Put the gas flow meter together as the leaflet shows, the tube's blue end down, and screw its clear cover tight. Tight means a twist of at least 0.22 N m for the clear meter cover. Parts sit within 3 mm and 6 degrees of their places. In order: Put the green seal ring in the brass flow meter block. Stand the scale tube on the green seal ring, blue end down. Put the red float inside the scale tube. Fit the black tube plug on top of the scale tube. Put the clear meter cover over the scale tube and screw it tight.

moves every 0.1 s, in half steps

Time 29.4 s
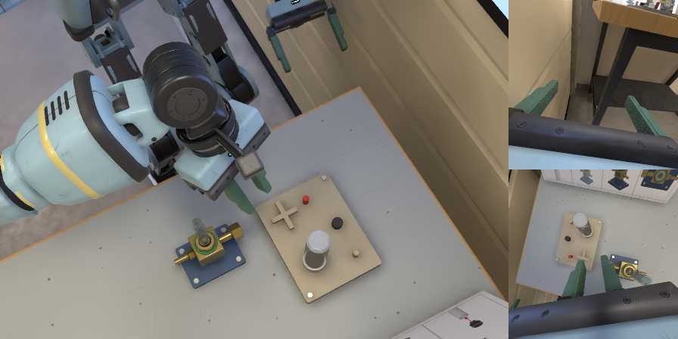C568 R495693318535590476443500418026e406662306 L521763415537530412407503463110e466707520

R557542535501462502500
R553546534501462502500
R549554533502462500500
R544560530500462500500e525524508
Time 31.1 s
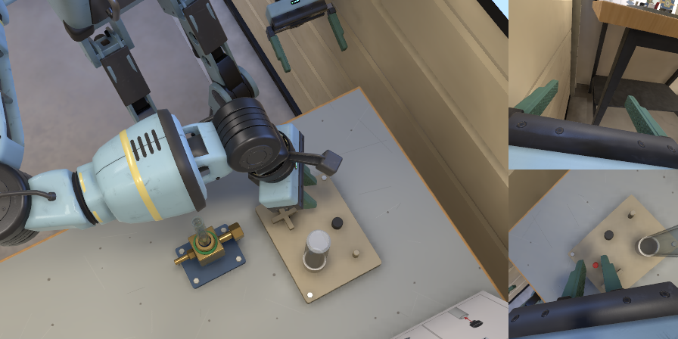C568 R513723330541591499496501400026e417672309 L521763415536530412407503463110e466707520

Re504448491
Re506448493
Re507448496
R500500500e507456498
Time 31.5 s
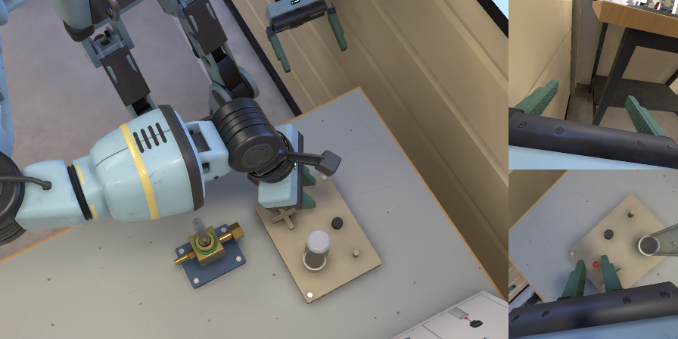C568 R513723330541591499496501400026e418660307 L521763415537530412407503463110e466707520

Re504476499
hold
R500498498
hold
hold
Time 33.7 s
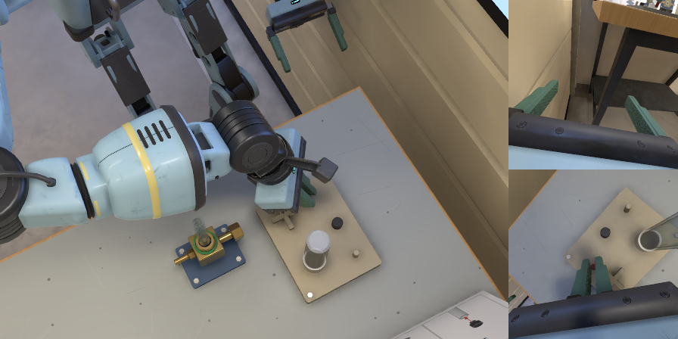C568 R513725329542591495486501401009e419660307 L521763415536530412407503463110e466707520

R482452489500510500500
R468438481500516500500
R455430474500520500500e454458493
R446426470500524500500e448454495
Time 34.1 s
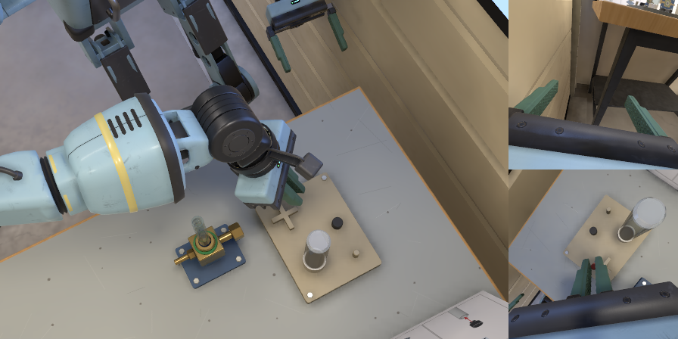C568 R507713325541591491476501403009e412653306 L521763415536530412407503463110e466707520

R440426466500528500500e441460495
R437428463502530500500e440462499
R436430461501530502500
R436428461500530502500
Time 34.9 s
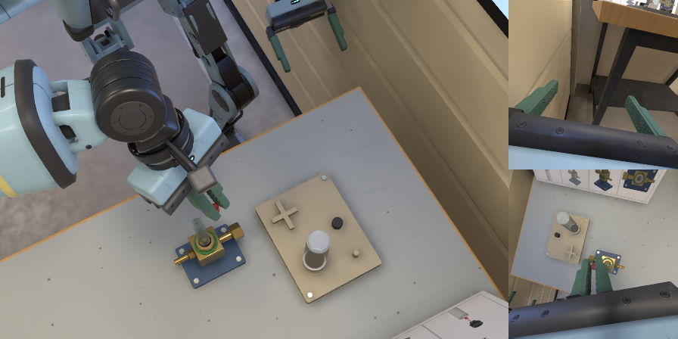C568 R481685311534591476441501420009e387640307 L521763415536530412407503463110e466707520

R464492480500510500500
R480506489
R493514496500502502500
hold
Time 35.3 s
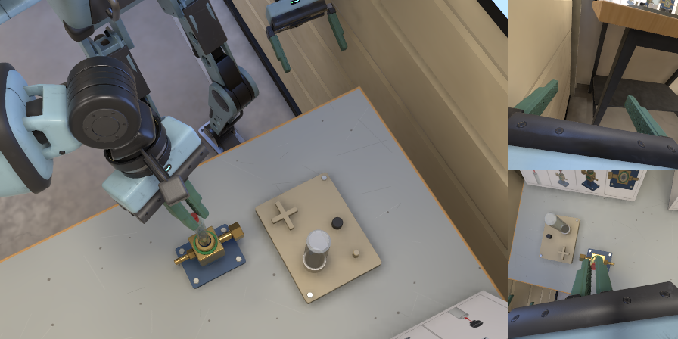C568 R475685308533591474437501423009e382641308 L521763415536530412407503463110e466707520

R500504500
hold
hold
R502504499
R504506499e500494500
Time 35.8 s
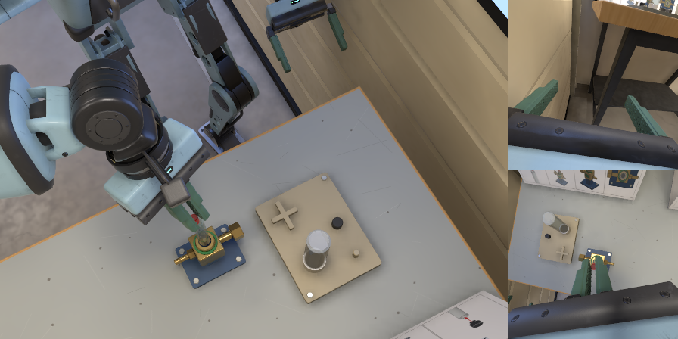C568 R476686308532591474437501423009e382642308 L521763415536530412407503463110e466707520

R504508501
R502508500
R500508500
R500508500
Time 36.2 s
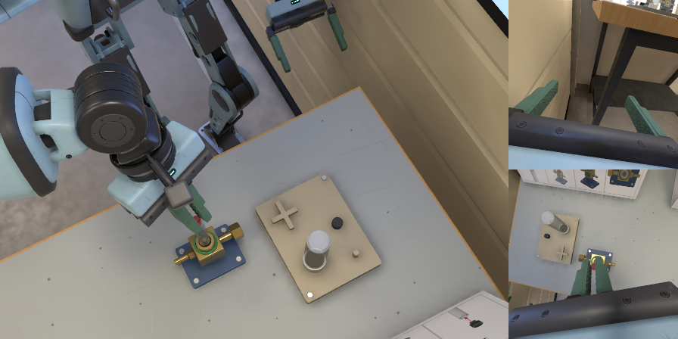C568 R476688308532591474437501423009e382641308 L521763415536530412407503463110e466707520

R500508500
R500508500
hold
hold
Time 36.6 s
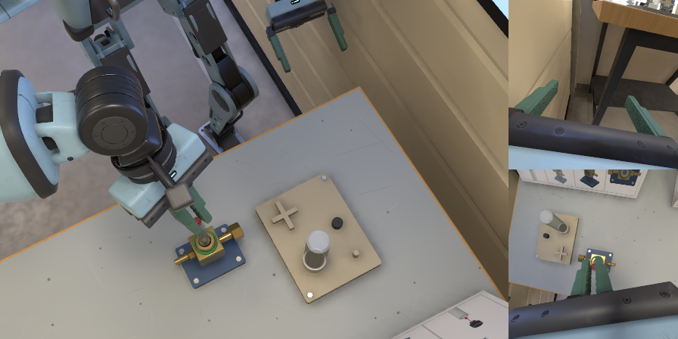C568 R476689308532591474437501423009e382642308 L521763415536530412407503463110e466707520

hold
R500500500500500500513
hold
hold
hold
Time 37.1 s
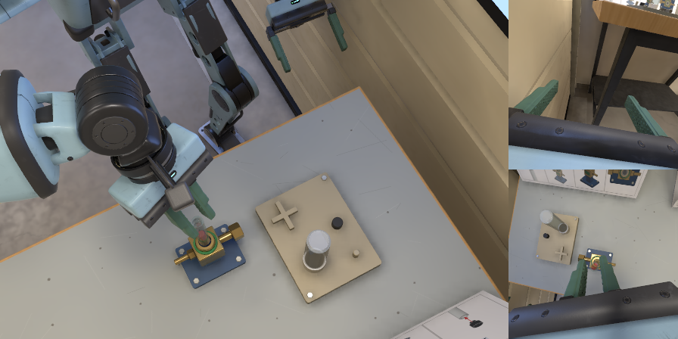C568 R476689308532591474437501423022e382642308 L521763415536530412407503463110e466707520

hold
hold
hold
R510494502500500500510
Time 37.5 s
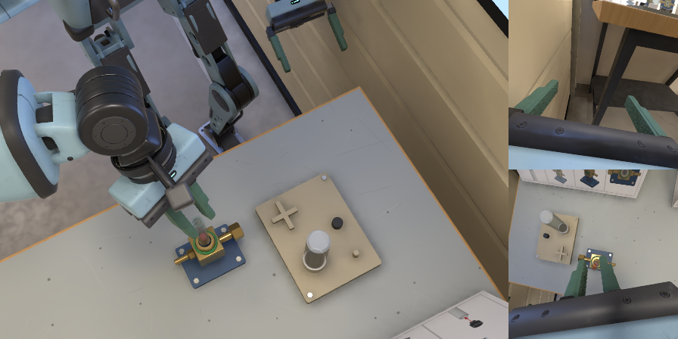C568 R476689308532591474437501423022e383642308 L521763415536530412407503463110e466707520

R521490505500502500500
R539490510500504500500
R554494514500504500500
R570500516500506500500
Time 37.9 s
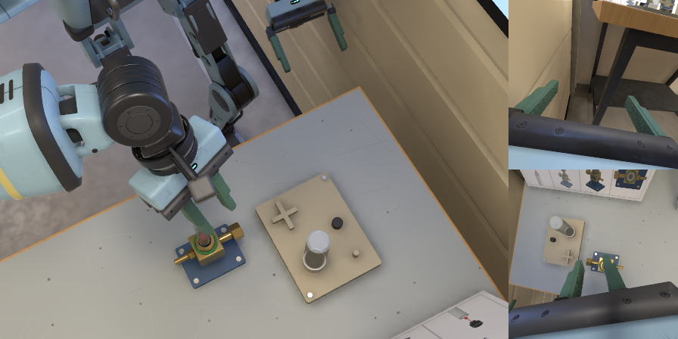C568 R484687310532591474435501424032e391640307 L521763415537530412407503463110e466707520

R584502519500508498500
R592506521499508498500e598486504
R595510522498510500500
R594520522498510500500
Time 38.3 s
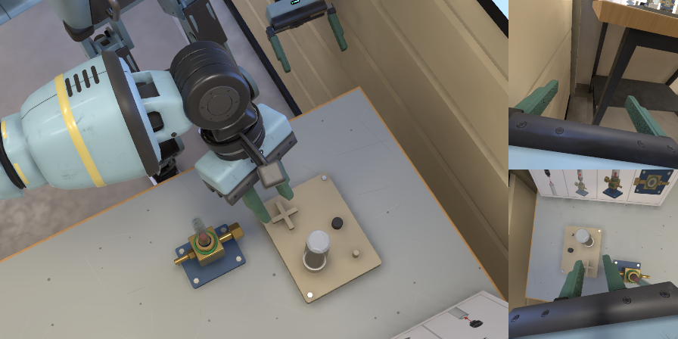C568 R503689314530591472430501429032e412638307 L521763415537530412407503463110e466707520

R590532521500510498500
R578550518499510498500
R568566517499510498500
R550578513499510498500
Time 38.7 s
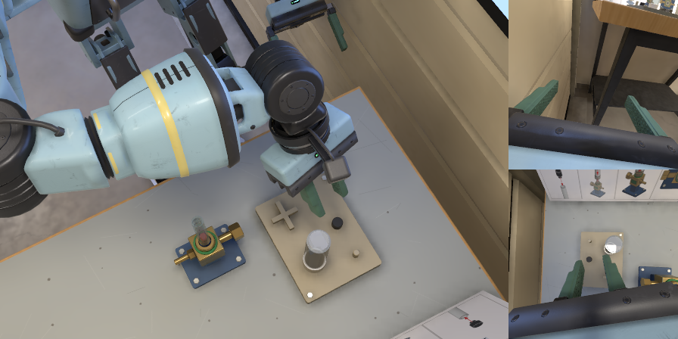C568 R520699318528591469425501434032e431643312 L521763415537530412407503463110e466707520

R533584508500508500500
R518578502500506500500e528538511
R508570502500506498500e515532506
R504558501499504498500
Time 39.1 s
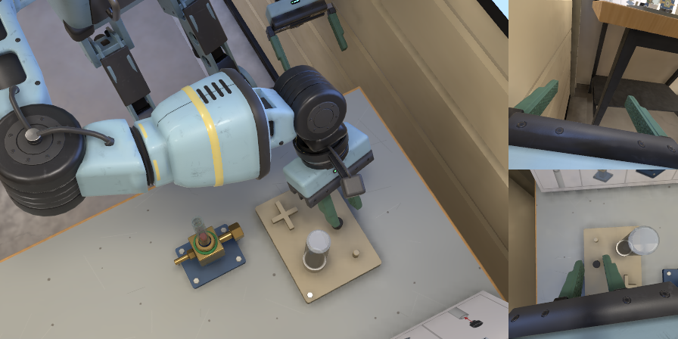C568 R525715319527591467421501439032e438652314 L521763415536530412407503463110e466707520

R500548502500502500500
R500530500500502500500
R500522500
R500510500
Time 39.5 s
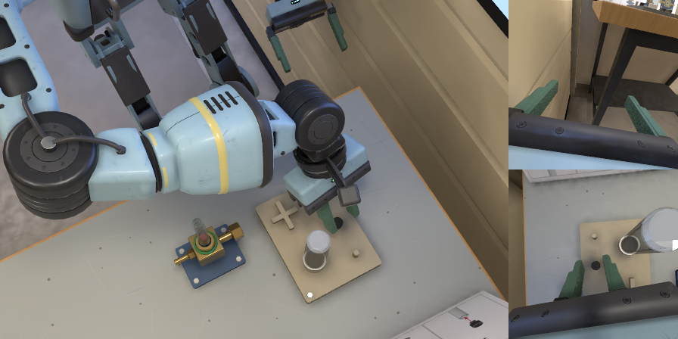C568 R525723319526591467420501440032e439656315 L521763415536530412407503463110e466707520

hold
hold
R500508500
R500518500
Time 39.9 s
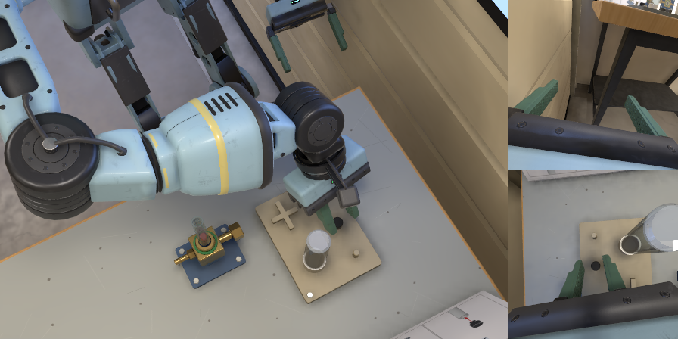C568 R525725319526591467420501440032e439657315 L521763415536530412407503463110e466707520

R498524501
R498524501
R498522500
R500514500
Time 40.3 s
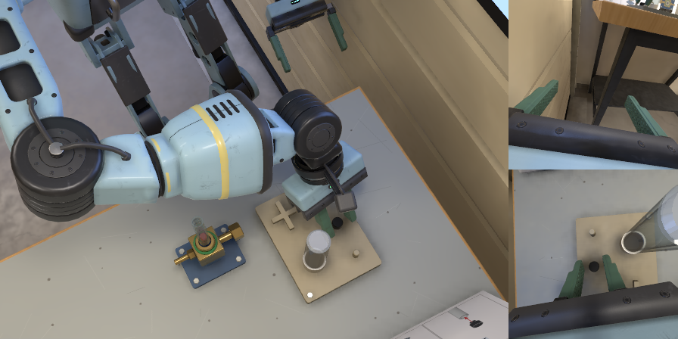C568 R525729319526591467420501440032e439660315 L521763415536530412407503463110e466707520

R500506500
hold
R500502500498500500468
hold
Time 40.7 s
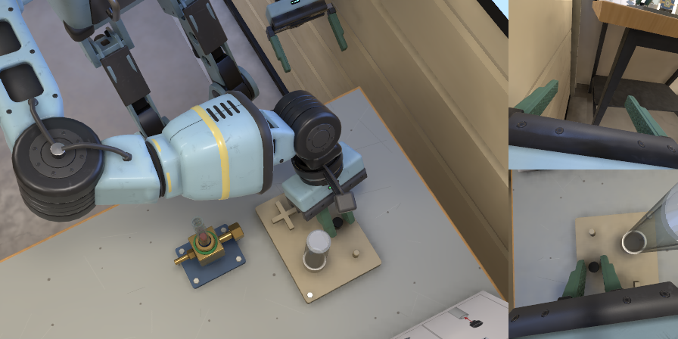C568 R525730319526590466420501440018e439660315 L521763415536530412407503463110e466707520

hold
hold
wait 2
R500488500
R500476500
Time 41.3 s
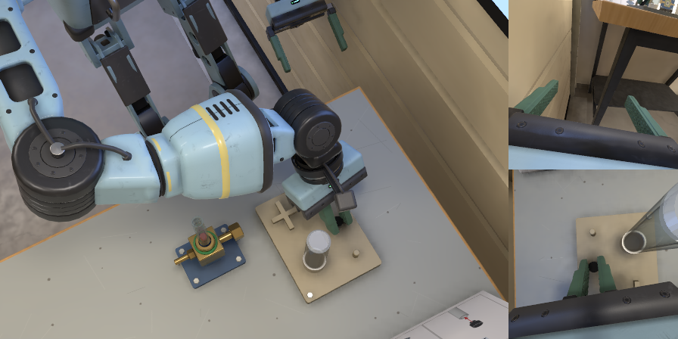C568 R525728320527590466420501440016e439660315 L521763415536530412407503463110e466707520

R500458500500498500500
R499444498
R495424497502496500500e485452492
R488412497502492500500
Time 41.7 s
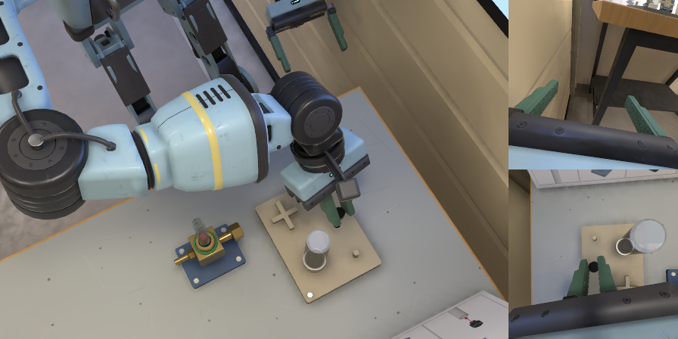C568 R524715319527590467422501438016e437653314 L521763415536530412407503463110e466707520

R475404494500490500500
R459406490500490500500
R442416485500490500500
R428428482500490502500
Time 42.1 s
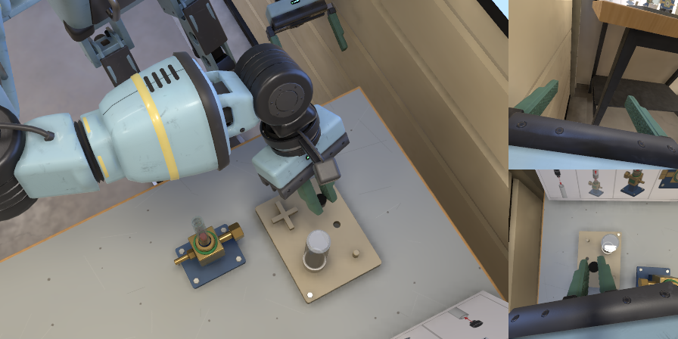C568 R514695317530590469427501432016e426643310 L521763415536530412407503463110e466707520

R417442479501488502500e406470480
R409456477501488502500e399478485
R403466477502490500500e389490488
R405474478500490500500e394496496
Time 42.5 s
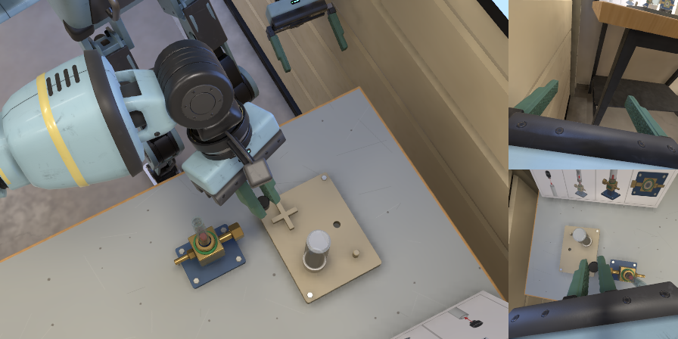C568 R494686312533590472433502426016e405638307 L521763415536530412407503463110e466707520

R412486480501492502500e403502500
R424484481500494502500
R438492484502496500500
R452496488500496500500
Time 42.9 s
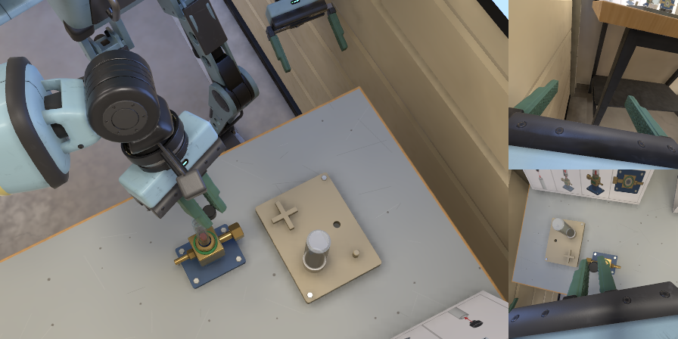C568 R479683308534590474436502423016e387639308 L521763415536530412407503463110e466707520

R469506492
R484512496
hold
hold
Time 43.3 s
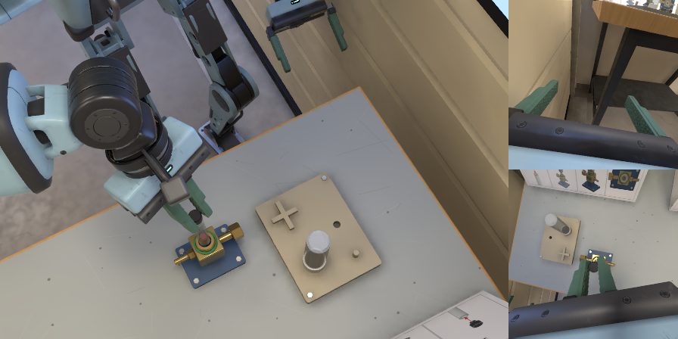C568 R476685308534590474437501422016e382641308 L521763415536530412407503463110e466707520

R500500500
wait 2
R500504500
R500508500
R500510500
R500510500
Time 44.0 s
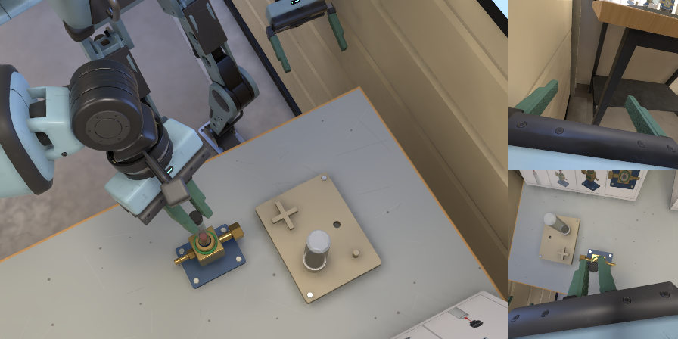C568 R476686308534590474437501423016e382641308 L521763415536530412407503463110e466707520

R500510500
R500508500
R500508500
R500508500
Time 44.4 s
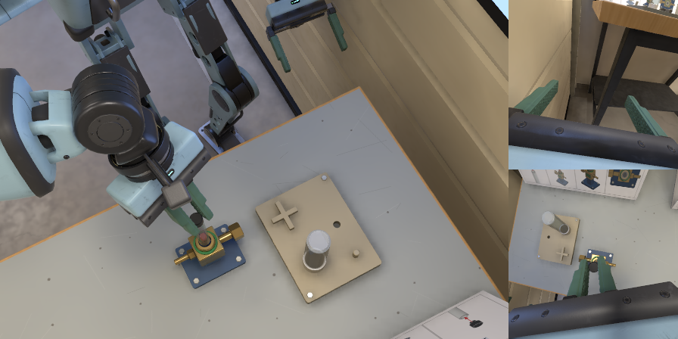C568 R476688308534590474437501423016e382642308 L521763415536530412407503463110e466707520

R500506500
R500504500
hold
hold
R500502500502500500518
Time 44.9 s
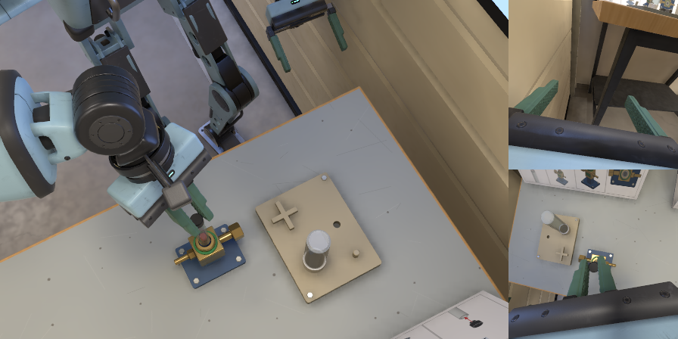C568 R476689308534590474437501423016e382642308 L521763415536530412407503463110e466707520

hold
hold
hold
hold
hold
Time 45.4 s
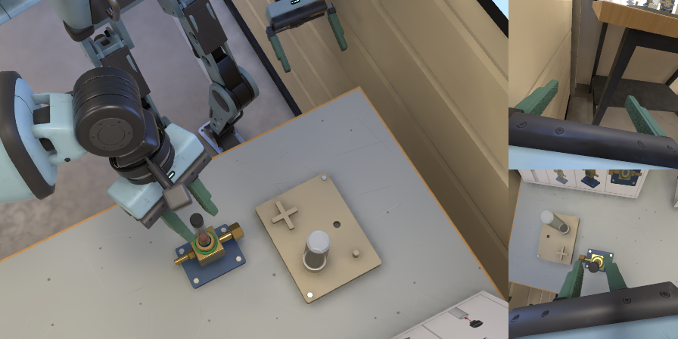C568 R476689308534591475437502423034e382643308 L521763415536530412407503463110e466707520

R500488500500498500520
R502476500500496502500
R515470500501490504500
R529472499500484508500
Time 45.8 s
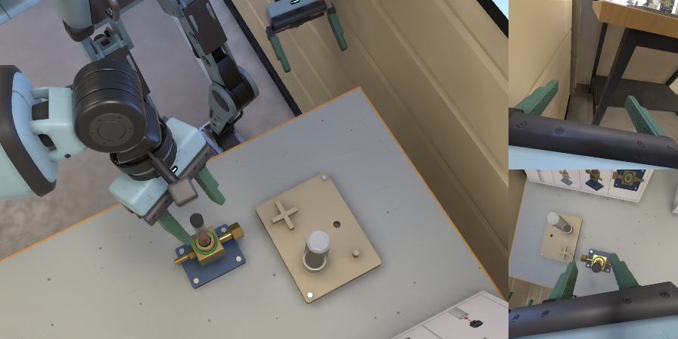C568 R478684308533591477441501419054e383641308 L521763415536530412407503463110e466707520

R542484498501478513500
R550496498503472513500e561486495
R552504499502468515500e559486496
R550508498502468515500
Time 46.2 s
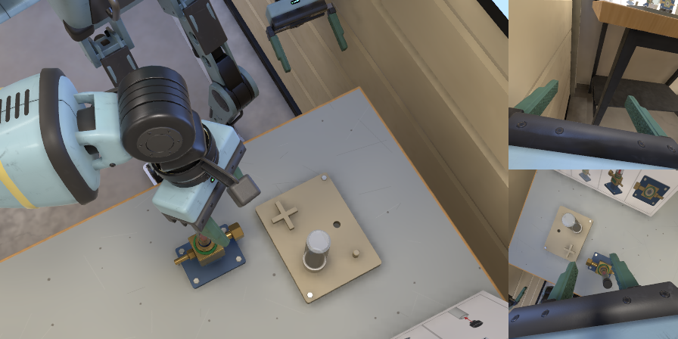C568 R488683307528595485460497409054e395637307 L521763415537530412407503463110e466707519

R546514497502468515500
R546512497502468515500
R544514497502468515500
R544516499502468515500
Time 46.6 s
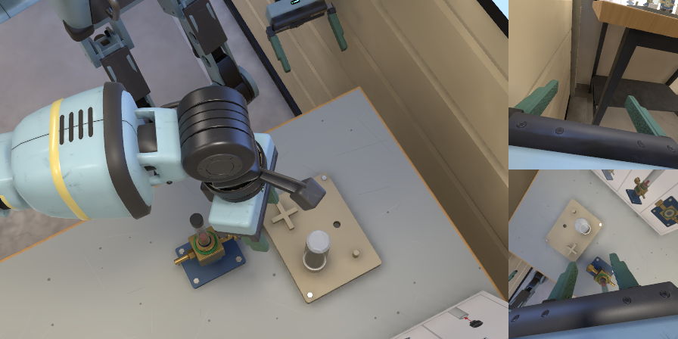C568 R498686307519598493483496401054e409638307 L521763415537530412407503463110e466707519

R542516498502468515500
R544516499502468515500
R544520497502468515500
R542524496500470515500
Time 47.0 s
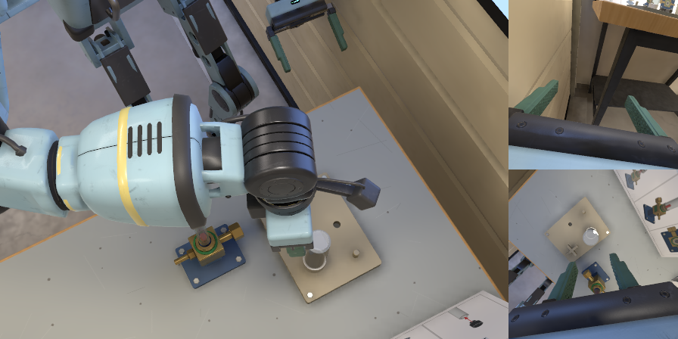C568 R507691306509600499508498400054e424639310 L521763415537530412407503463110e466707520

R538526497501474513500
R533526498501476511500
R525530498500480508500
R517528498500486506500
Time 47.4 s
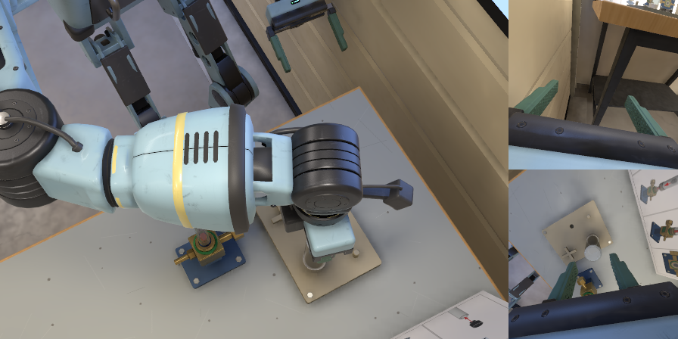C568 R514697306502600500524500403054e435642314 L521763415537530412407503463110e466707520

R509524498501492504500
R502518499500494502500
R500510500
hold
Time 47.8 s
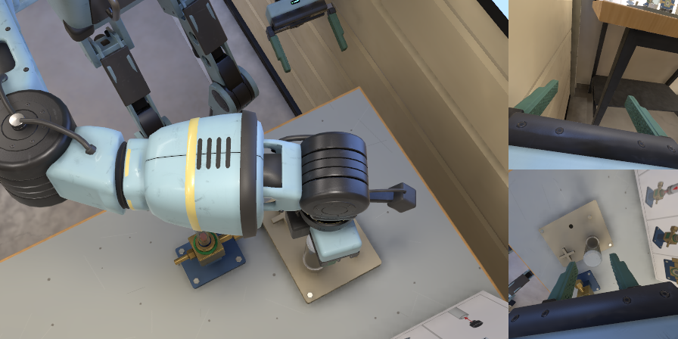C568 R514700306501600501528501404054e438644314 L521763415536530412407503463110e466707520

hold
R500510500
R501524502
R501538502502502500500
R500544502
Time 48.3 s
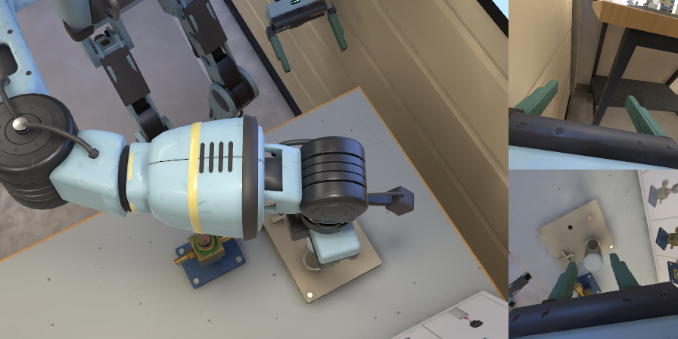C568 R515704306500600501527501404054e438647314 L521763415536530412407503463110e466707520

R500542500
R500536500
R500528500
R500520500
